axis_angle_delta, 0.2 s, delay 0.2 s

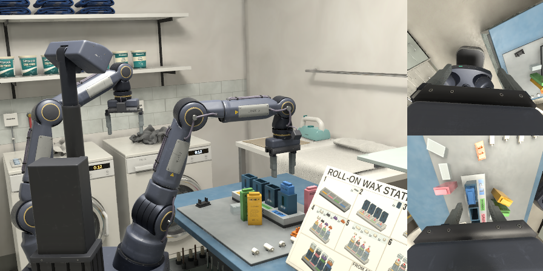R 195 -627 186, 1 0 -100, -49 87 0, 60. L 374 -56 311, 0 0 -100, 0 -100 0, 110. Base. Camera -1294 -471 622, 98 7 -20, 6 -100 -4

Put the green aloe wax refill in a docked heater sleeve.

right position: 1.4 8.1 -0.2; rotation: 0.01 0.02 -1.00 3.4
left position: 0.0 0.0 0.0; rotation: -0.77 -0.64 0.01 0.1
base: 0.0 0.0 0.0
